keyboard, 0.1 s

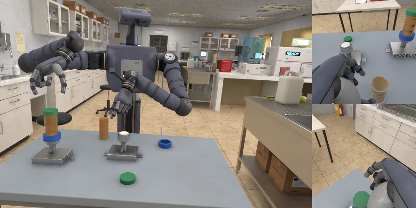R -357 150 723, 25 87 -43, -87 1 -49, 47, tips 15 5 123, 15 89 124, 6 43 74, -10 40 66, -21 39 59. L -189 293 949, -49 86 -16, -32 0 95, 34, tips 15 -13 124, 16 -81 125, 6 -44 74, -10 -40 66, -21 -39 60. Base. Camera 408, 1 24 97, 100 -5 0

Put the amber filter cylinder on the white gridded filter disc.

R> a2 r1 L> a1 f1 x1
